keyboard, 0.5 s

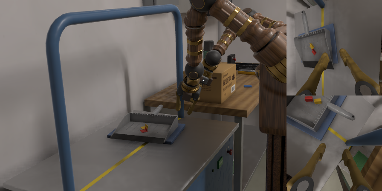R 208 454 1598, -47 88 6, 12 0 99, 50. L 147 439 1379, -14 87 48, 93 29 -24, 32. Camera 581, -1 26 97, 100 5 0

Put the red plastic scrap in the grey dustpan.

L> d6 r7 s7
